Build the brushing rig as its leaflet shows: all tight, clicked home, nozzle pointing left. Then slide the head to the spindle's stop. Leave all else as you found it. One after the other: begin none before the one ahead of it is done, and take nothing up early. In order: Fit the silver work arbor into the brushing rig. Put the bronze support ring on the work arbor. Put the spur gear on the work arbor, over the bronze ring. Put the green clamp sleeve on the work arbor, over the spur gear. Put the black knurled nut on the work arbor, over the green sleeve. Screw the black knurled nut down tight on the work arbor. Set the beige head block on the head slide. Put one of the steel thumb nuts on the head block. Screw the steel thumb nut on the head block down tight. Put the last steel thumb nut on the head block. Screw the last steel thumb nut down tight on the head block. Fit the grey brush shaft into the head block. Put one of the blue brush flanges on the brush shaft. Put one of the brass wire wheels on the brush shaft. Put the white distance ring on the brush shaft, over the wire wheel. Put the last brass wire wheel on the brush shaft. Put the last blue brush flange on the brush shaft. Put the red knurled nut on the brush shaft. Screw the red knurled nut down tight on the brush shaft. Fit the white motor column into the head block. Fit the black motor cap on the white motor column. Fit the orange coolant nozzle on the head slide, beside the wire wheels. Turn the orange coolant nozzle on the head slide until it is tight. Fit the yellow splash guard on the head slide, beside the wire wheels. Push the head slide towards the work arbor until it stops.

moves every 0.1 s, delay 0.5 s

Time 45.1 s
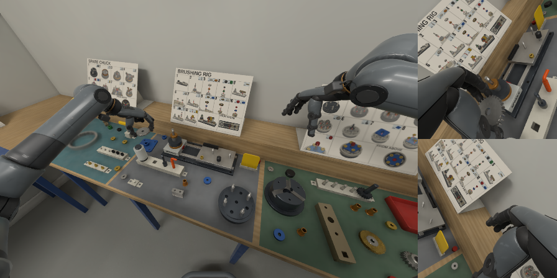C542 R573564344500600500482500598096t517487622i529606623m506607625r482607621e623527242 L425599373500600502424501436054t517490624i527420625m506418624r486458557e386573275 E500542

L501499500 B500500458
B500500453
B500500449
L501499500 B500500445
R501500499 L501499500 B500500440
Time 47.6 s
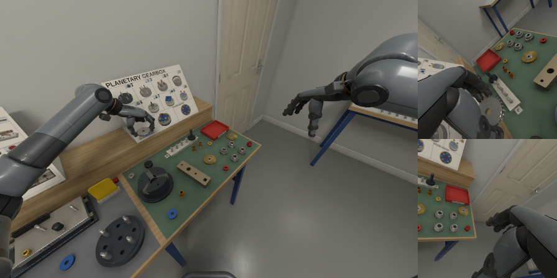C542 R573564344500600500483500599096t517487622i529606623m506607625r482607621e622526246 L426599374500600501423501436054t517490624i527420625m506418624r486457556e384573272 E500542

B500500432
B500500436
L499500499 B500500440
B500500445
B500500450
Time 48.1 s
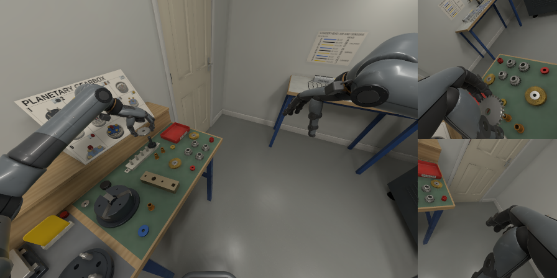C542 R573564344500600500483500599096t517487622i529606623m506607625r482607621e623526242 L426599374500600502423501436054t517490624i527420625m506418624r486457556e386573276 E500542

B500500456
R499500500 L499499499 B500500461
B500500466
B500500471
R499499500 L499499500500499500500 B500500477
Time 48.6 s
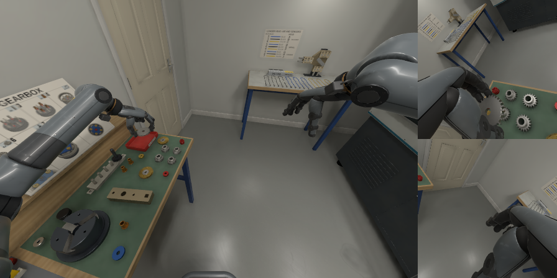C542 R573564344500600500483500599096t517487622i529606623m506607625r482607621e623526244 L426599374500600502423501436054t517490624i527420625m506418624r486457556e385573273 E500542

B500500484
R498499500501499500500 L499500499 B500500490
L499500499
B496500501
B489500503
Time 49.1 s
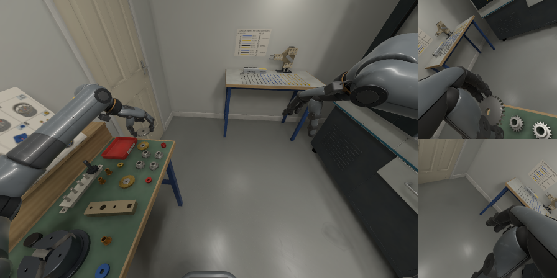C542 R573564344500600500483500599096t517487622i529606623m506607625r482607621e623526242 L426599373500600502423501436054t517490624i527420625m506418624r486457556e386573275 E500542

B480500505
B471500507
B462500510
B455500511
R500499497 B449499512
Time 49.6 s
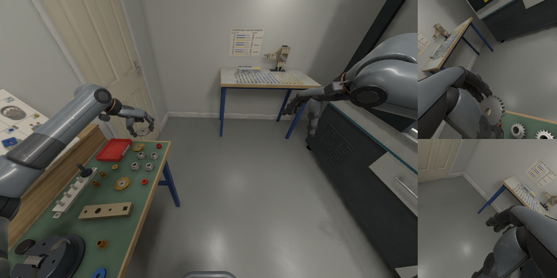C542 R573564344500600500482500598096t517487622i529606623m506607625r482607621e623526242 L426600373500600501424501435054t517490624i527420625m506418624r486457556e386573275 E500542

Lt500481498i500509499m500510499 B443499514
B437499514
B434499513
B431499514
B429499516
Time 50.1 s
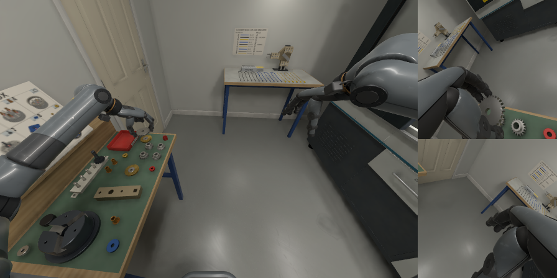C542 R573564344500600500482500598096t517487622i529606623m506607625r482607621e623526242 L426599373500600501424501435054t517490624i527420625m506418624r486457556e386573275 E500542

B429499515
B431499515
B433499515
B435499514
B439499513
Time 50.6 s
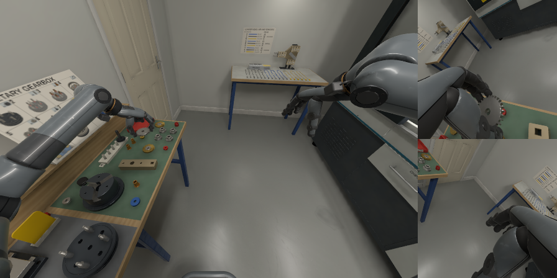C542 R573564344500600501482499598096t517487622i529606623m506607625r482607621e624526245 L426599373500600502424501435054t516490624i527420625m506418625r486457556e386573280 E500542

Lt502482498i500509499 B444499512
B451499511
B458500508
B466500506
B474500505
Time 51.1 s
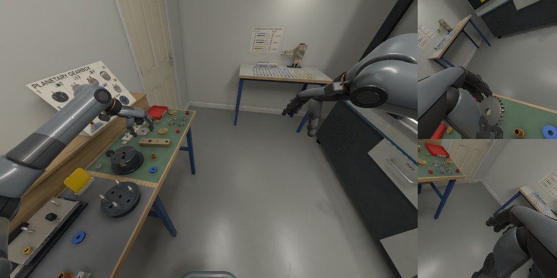C542 R573564344500600501482499598096t517487622i529606623m506607625r482607621e624526245 L426599373500600502424501435054t516490624i527420625m506418625r486457556e386573279 E500542

B483500505
B491500502
B498500505
B500500513
B500500525
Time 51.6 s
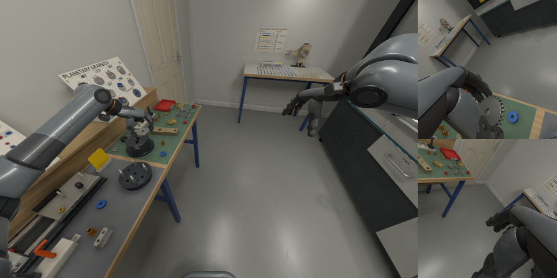C542 R573564345500600501482499598096t517487622i529606623m506607625r482607621e623526244 L426599373500600502424501435054t516490624i527420625m506418625r486457556e386573278 E500542

R499500500 L498499499 B499500537
B499500548
R497498499 L497499498 B498500558
B498500565
L499500500t503481498 B498500571
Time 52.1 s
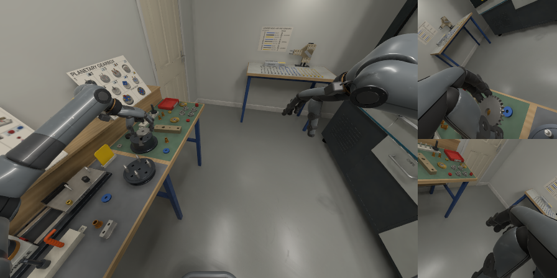C542 R573564344500600501482499598096t517487622i529606623m506607625r482607621e623526241 L425599373500600501424501435054t516490624i527420625m506418625r486457556e386573276 E500542

R500500500 B498500575
B498500579
L499499498 B498500581
B498500581
B498500577
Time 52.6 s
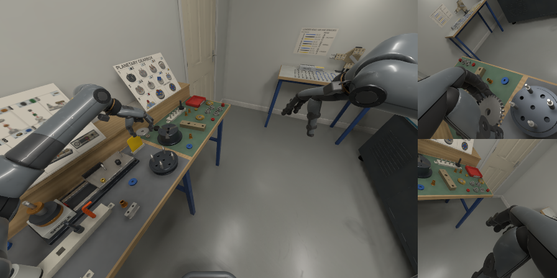C542 R572564345500600501482499598096t517487622i529606623m506607625r482607621e624527239 L425599373500600502424501435054t516490624i527420625m506418625r486457556e387573278 E500542

B498500572
B498500567
B498500559
L501499500t500481498i500509499 B498500551
R501500499 B499500541
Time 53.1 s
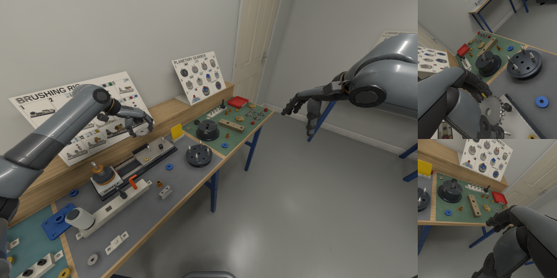C542 R572564345500600501482499598096t517487622i529606623m506607625r482607621e624527239 L425599373500600502424501435054t518490624i527420625m506418625r486457556e388573278 E500542

L502499500 B499500530
B499500518
R503500499 L503499501
hold
hold
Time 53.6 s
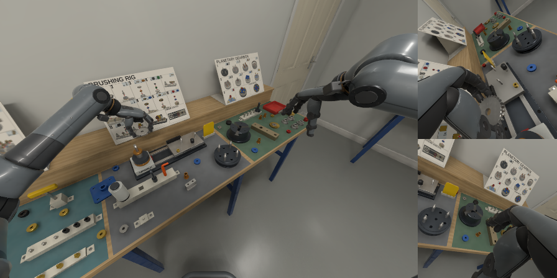C542 R572564345500600501482499598096t517487622i529606623m506607625r482607621e624527241 L425599373500600502424501435054t517490624i527420625m506418625r486457556e387573277 E500542

hold
hold
hold
hold
hold
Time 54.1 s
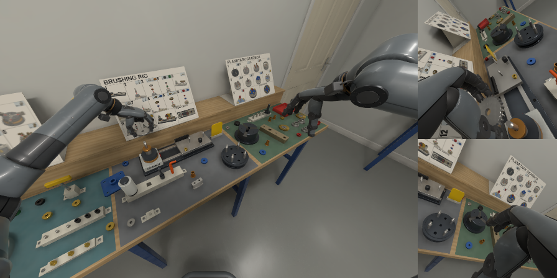C542 R573564344500600501482499598096t517487622i529606623m506607625r482607621e623526242 L425599373500600502424501435054t517490624i527420625m506418625r486457556e386573275 E500542

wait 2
R500499500e500504501 L500499500e500503501
Re500509501 Le500505502
Re500512502 Le500507502
Re500513502 L500498499e500508503
Re500515503 Le500509503
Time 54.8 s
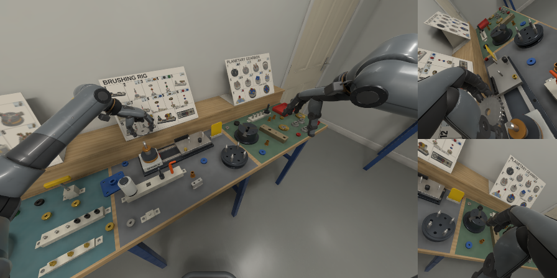C542 R573564344500600501482499598096t517487622i529606623m506607625r482607621e623526242 L425599373500600502424501435054t517490624i527420625m506418625r486457556e386573275 E500542

Re500517504 Le500510504
Re500519505 Le501511505
Re499519506 Le501512505
Re499519506 Le501512505
Re499520507 Le501512505
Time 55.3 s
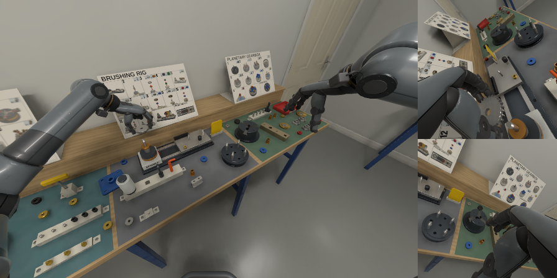C542 R573559344500600501482499598096t517487622i529606623m506607625r482607621e623526243 L425594373500600502424501435054t517490624i527420625m506418625r486457556e386571276 E500542

Re499521508 Le502512505
Re499520508 Le502512505
Re499519508 Le502512505
Re498519509 Le502511505
Re498517508 L500500500e502510505
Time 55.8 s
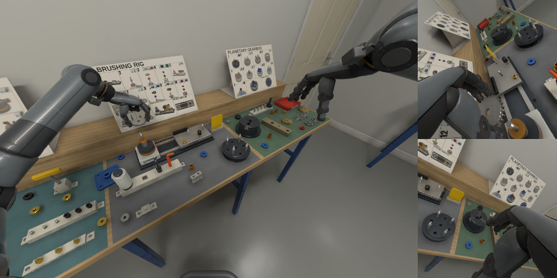C542 R573549344500600501482499598096t517487622i529606623m506607625r482607621e623526245 L425584373500600502424501435054t517490624i527420625m506418625r486457556e386567278 E500542

R500500500e499513507 Le502508504
Re499510505 Le501506503
L500500499
hold
hold
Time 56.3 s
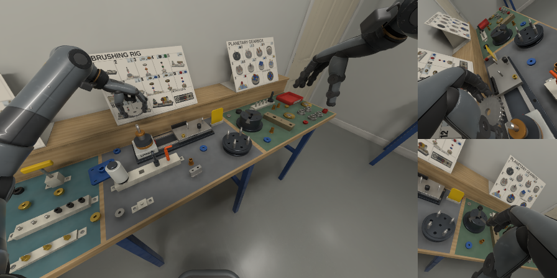C542 R573538344500600501482499598096t517487622i529606623m506607625r482607621e622525249 L425573373500600502424501435054t517490624i527420625m506418625r486457556e387563281 E500542

hold
Li500509499m499511497
hold
hold
L498500498500508500500
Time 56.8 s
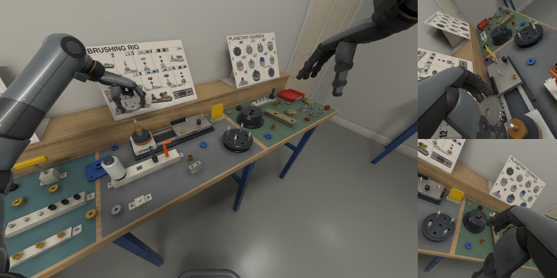C542 R573533344500600501482499598096t517487622i529606623m506607625r482607621e622525251 L425568373500600501424501435054t517490624i527420625m506418625r486457556e388560282 E500542

L495503496500516500500
L495510497500514500500
L497516498500508500500
L499512498500504500500
hold
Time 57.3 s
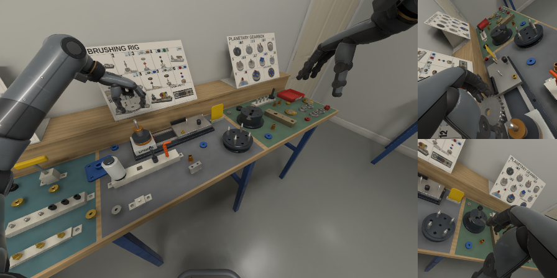C542 R573533344500600501482499598096t517487622i529606623m506607625r482607621e622525251 L425568373500600502423501436054t517490624i527420625m506418625r486457556e388560282 E500542

L500499499
hold
L500501499
L500507496501500500500
L500512493502500500500
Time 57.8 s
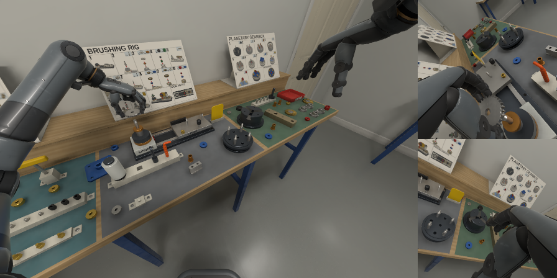C542 R573533344500600501482499598096t517487622i529606623m506607625r482607621e622525251 L424574372501600502413501451054t517490624i527420625m506418625r486457556e388562283 E500542

L500513494
L500510496
L500508499
L500507500
L500505500
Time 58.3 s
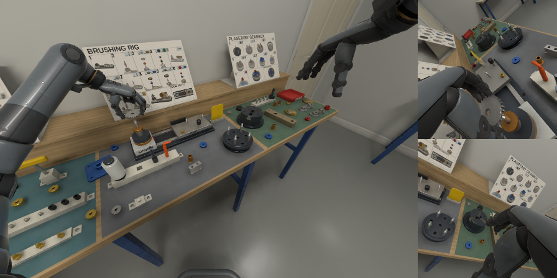C542 R573533344500600501482499598096t517487622i529606623m506607625r482607621e622525251 L423576371500600503413502451054t517490624i527420625m506418625r486457556e388563281 E500542

hold
hold
hold
L500508500
L500516500
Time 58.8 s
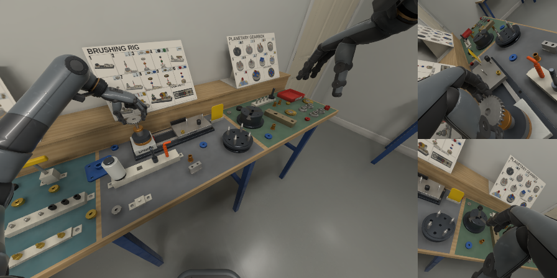C542 R573533344500600501482499598096t517487622i529606623m506607625r482607621e622525251 L424580370501600503413502451054t517490624i527420625m506418625r486457556e386566278 E500542

L500518500
L500515500
L500512499
L500508499
L500504500
hold
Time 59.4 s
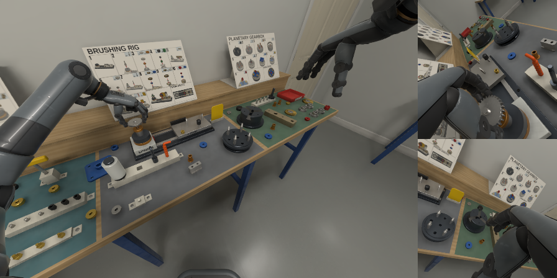C542 R573533344500600501482499598096t517487622i529606623m506607625r482607621e622525251 L423584370500600503413502451054t517490624i527420625m506418625r486457556e386568278 E500542

hold
Lt501486499i500506500m499508499
Lt500495500i500502500m500503500
Lt500501500i500499500m500499500
L500498500t500501500i500499500m500499500
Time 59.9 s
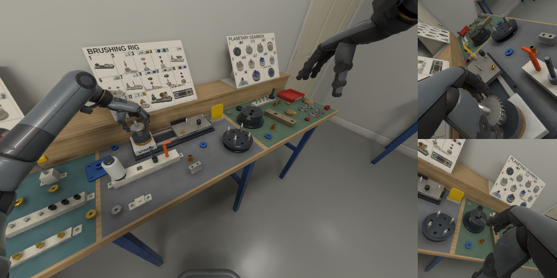C542 R573533344500600501482499598096t517487622i529606623m506607625r482607621e622525252 L424590370500600504413502451054t517490624i527420625m506418625r486457556e386570276 E500542

L500487500t500502500i500498500m500498500
L499473500t500502500i500498500m500498500
L497460498t500505500i501493500m500495500r500501502
L492456494501498500500t500497500i500503500m500503500r500503511
L478468486500491500500t500490500i499506500m500510500
L464486479499483500500t500489500i499511500m500512500
L456500475500479499500t500490500i500505500m500506500r500500502
L454505473500479499500t500497500i500504500m500503500
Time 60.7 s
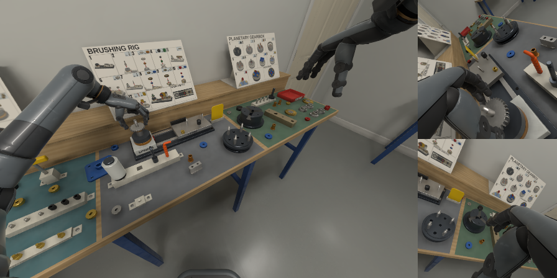C542 R573533344500600501482499598096t517487622i529606623m506607625r482607621e622525251 L424586370500600503413502451059t517493624i527418625m506416625r486457556e386568277 E500542

L455507474499480500500t500497500
L456507474499481500500t500500499m500502499
L456508474499481500500t500494499i500504499m500504499r500500498
L455509474499480500500t500499500i500501500m500500499r500499500
L454509474499480500500m500499500r500500501
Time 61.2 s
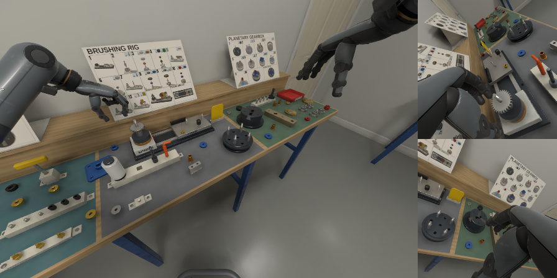C542 R573533344500600501482499598096t517487622i529606623m506607625r482607621e622525251 L412571363500600504422502437045t517485624i526423625m506424625r487460567e379562266 E500542

L454508474499480500500i500498500r500500501
L455508474499480500500i500499500
L455509474499480500500
L454509474499480500500
L454509475499480500500
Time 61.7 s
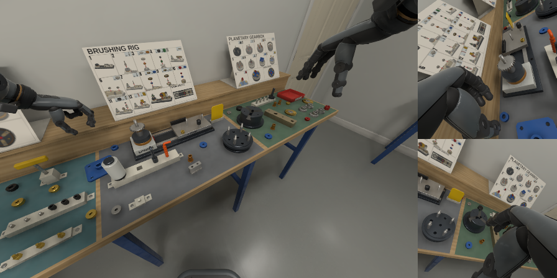C542 R573533344500600501482499598096t517487622i529606623m506607625r482607621e622525251 L388575349500600503451503413036t517480623i526427624m506428624r487460566e373561243 E500542

L454509474498480500500e503508482
L455509474498480499500e502504484
R500500500 L454509474499480499500
L454508474499480500500
L454509474499480500500
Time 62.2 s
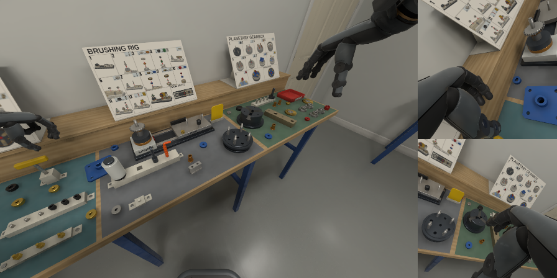C542 R573533344500600501482499598096t517487622i529606623m506607625r482607621e622525252 L361579333499600503490503401038t517481624i526426625m506426624r487460567e374570229 E500542

L455509475499480500500
L455509475499480500500
L455511475500480500500
L459519477500481500500e502502494
L465527480499484500500
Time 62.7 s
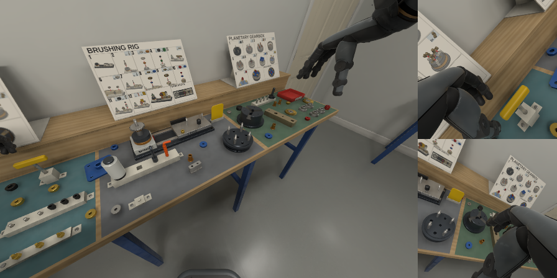C542 R573532344500600501482499598096t517487622i529606623m506607625r482607621e622525252 L336583319500600501527501404038t517481624i526426625m506426624r487460567e375573222 E500542

L478529487499491500500
L491526495500497501500
L498517499
hold
hold
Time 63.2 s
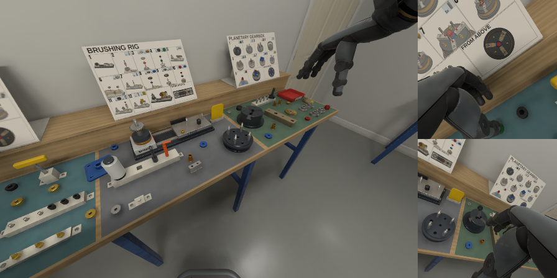C542 R573533344500600501482499598096t517487622i529606623m506607625r482607621e622525252 L313589305500600501560500420038t517481624i526426625m506426624r487460567e376574219 E500542

hold
L498508501
L495515502
L494518502
L495517501
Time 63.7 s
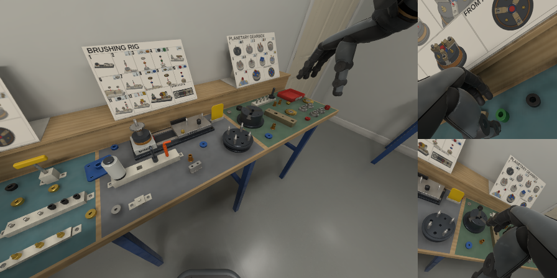C542 R573533344500600501482499598096t517487622i529606623m506607625r482607621e622525252 L306599301500600500566500425038t517481624i526426625m506426624r487460567e378577217 E500542

L497518501
L498517502
L499516504
L499515504
L498514503
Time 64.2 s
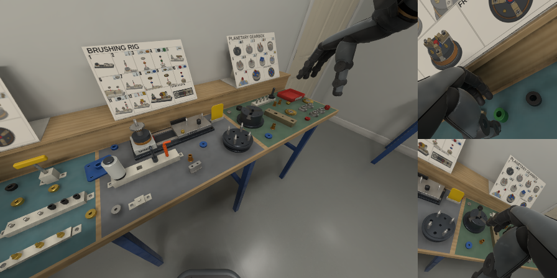C542 R573533344500600501482499598096t517487622i529606623m506607625r482607621e622525252 L305604302500600500566500425038t517481624i526426625m506426624r487460567e378578218 E500542

L498511501t500497500i500503500m500502500
L499506501t500491500i499508500m500508500
L500502500t500488500i499512500m500511500
Lt500497500i500502500m500501500
Lt501489497i500505498m500504498r500500498
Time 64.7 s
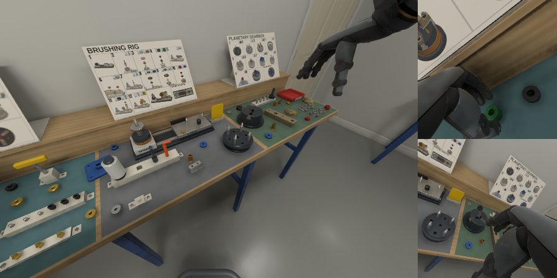C542 R573533344500600501482499598096t517487622i529606623m506607625r482607621e622525252 L304612303500600500566500425038t517481624i526426625m506426624r487460567e378581220 E500542

L500500500t502480493i499508497m500508496r500500497
Lt503475491i499512496m500512495r500500497
Lt502478492i499512497m500512496r500500497
L500498500r500500497
L501490498r500500497
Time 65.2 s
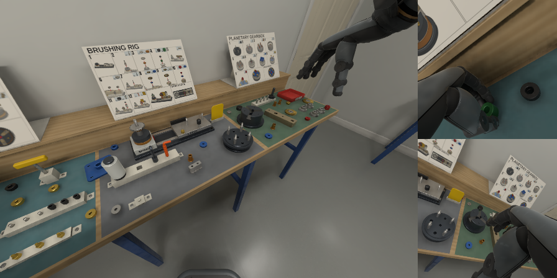C542 R573533344500600501482499598096t517487622i529606623m506607625r482607621e622525252 L303616304500600500566500425022t517473624i525434625m506434625r487460567e379582220 E500542

L503482496r500500497
L503478496r500500497e498491494
L503477495
L504478497r500499498
L505481499
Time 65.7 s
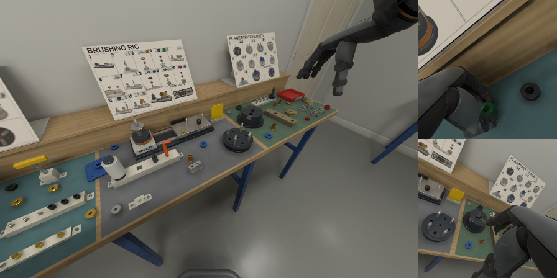C542 R573533344500600501482499598096t517487622i529606623m506607625r482607621e622525252 L303616304500600500566500425018t517469623i525435624m506434624r487460562e379582220 E500542

L503488500
Lr500499499
hold
hold
L503487501
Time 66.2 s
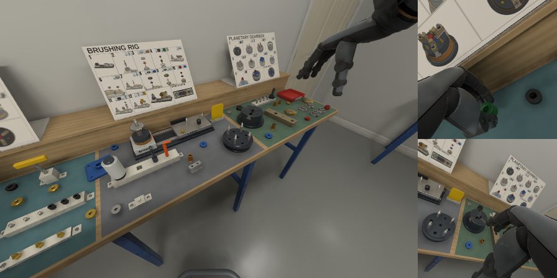C542 R573533344500600501482499598096t517487622i529606623m506607625r482607621e622525252 L305605302500600500566501425018t517469623i525435624m506434624r487459558e378579218 E500542

L507473504500501500500
L519468510500506500500
L532470517500511500500
L540477522500514500500
L544483525500516500500
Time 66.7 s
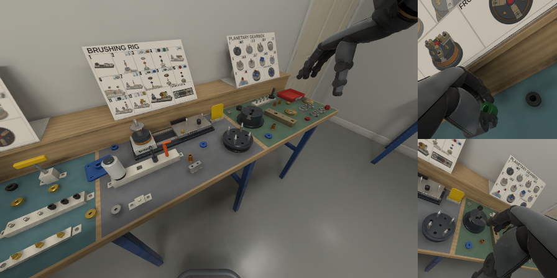C542 R573533344500600501482499598096t517487622i529606623m506607625r482607621e622525252 L306602302500600500566500425018t517469623i525435624m506434624r487458557e378578218 E500542

L545487525500516500500e498495503
L546488525501516499500
L546488525501516499500
L546488526501516500500
L545488526500515500500
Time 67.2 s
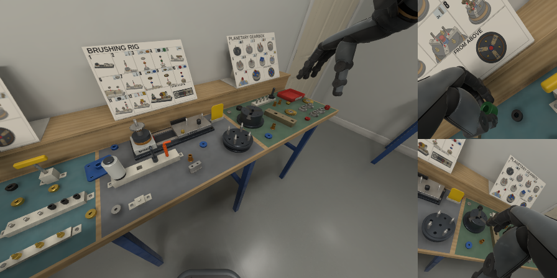C542 R573533344500600501482499598096t517487622i529606623m506607625r482607621e622525252 L318588309499600501555501417018t517469623i525435624m506434624r487458557e376575219 E500542

L546488525500515499500
L546488525501516499500
L545488525501516500500e496486515
L545488525501515500500e496482516
L545487525501515500500
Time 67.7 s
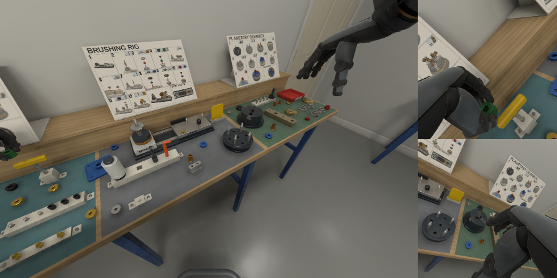C542 R573533344500600501482499598096t517487622i529606623m506607625r482607621e622525252 L345581324499600502526502403018t517469623i525435624m506434624r487458557e375573223 E500542

L545487525501516499500
L545488526501516499500
L545488526501515499500
L545488526501515500500
L543488525502515500500
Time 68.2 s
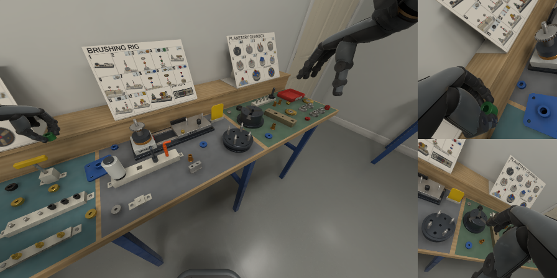C542 R573533344500600501482499598096t517487622i529606623m506607625r482607621e622525252 L369575338500600502497502400018t517469623i525435624m506434624r487458557e373566231 E500542

L541487524502514499500
L541487524501514499500
L543489526501515499500t503480493i499512496m500512495r500499499
L544497526502516499500
L543505525502516500500
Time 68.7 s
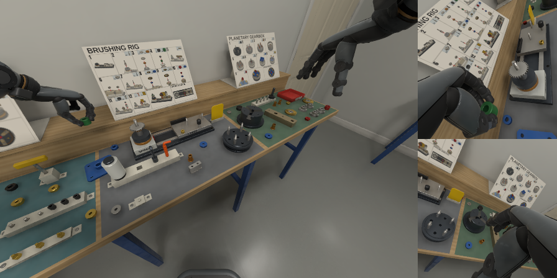C542 R573533344500600501482499598096t517487622i529606623m506607625r482607621e622525252 L394568352500600502468502405018t517469623i525435624m506434624r487458557e373552244 E500542

L530515517501511500500
L515521508
L504517502
hold
hold
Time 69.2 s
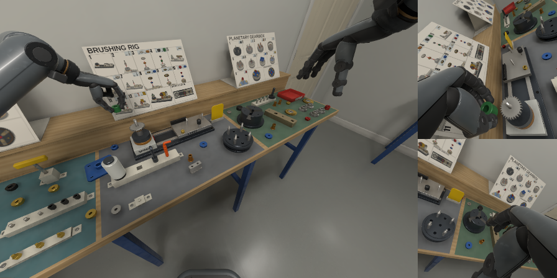C542 R573533344500600501482499598096t517487622i529606623m506607625r482607621e622525252 L417564365502600504443504418018t517469623i525435624m506434624r486457556e378553264 E500542

hold
L500507500500500499500
L500514500501500498500
L500514500
L500510500
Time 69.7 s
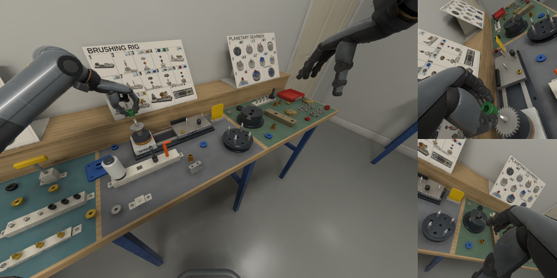C542 R573533344500600501482499598096t517487622i529606623m506607625r482607621e622525252 L423571369502600504438505422018t517469623i525435624m506434624r486457556e381558271 E500542

L501509499
L501508500
L500504500
hold
hold
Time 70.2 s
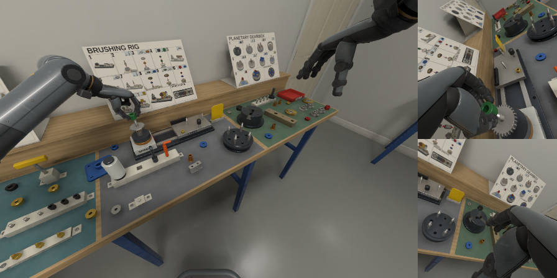C542 R573533344500600501482499598096t517487622i529606623m506607625r482607621e622525252 L423576369504600505438506422018t517469623i525435624m506434624r486457556e380560269 E500542

hold
hold
hold
L500500499
hold
hold
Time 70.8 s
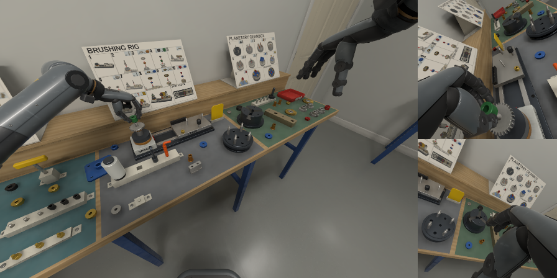C542 R573533344500600501482499598096t517487622i529606623m506607625r482607621e622525252 L423579369504600505438506422018t517469623i525435624m506434624r486457556e380561268 E500542

L500507499
L500514499
L500514500
L500511500
L500508500
L500506499
L500504499
hold
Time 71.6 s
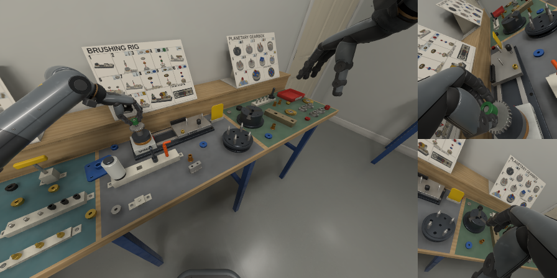C542 R573533344500600501482499598096t517487622i529606623m506607625r482607621e622525252 L423582369504600505438506422018t517469623i525435624m506434624r486457556e379562268 E500542

L500501500499500500500
hold
hold
hold
Lt501485495i499509497m500509496
